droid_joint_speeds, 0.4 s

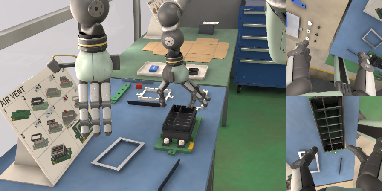R joints 89 29 -111 115 -72 -4 -2, 398 -116 140, -9 0 -100, -99 5 9, 81, tips 0 -55 145, 23 103 129, 0 44 146, -23 103 129. L joints -36 128 27 111 -66 23 -114, 479 392 325, -1 1 -100, 34 -94 -1, 126, tips 0 76 145, 23 -74 147, 0 -74 147, -23 -74 147. Torso joints 896. Base. Camera 166 1087 679, 26 -88 -38, -96 -28 -2

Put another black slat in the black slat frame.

[-0.13, -0.34, 0.03, -0.16, 0.01, -0.11, 0.21, 0.59, 0.000, 0.024, -0.013, 0.000, 0.000, 0.000, 0.000, -0.036, -0.029, 0.000, 0.000, 0.000, 0.00, 0.00, 0.00, 0.00, 0.00, 0.00, 0.00, 0.00, 0.000, 0.000, 0.000, 0.000, 0.000, 0.000, 0.000, 0.000, 0.000, 0.000, 0.000, 0.000, 0.000, 0.000, 0.000, 0.000]
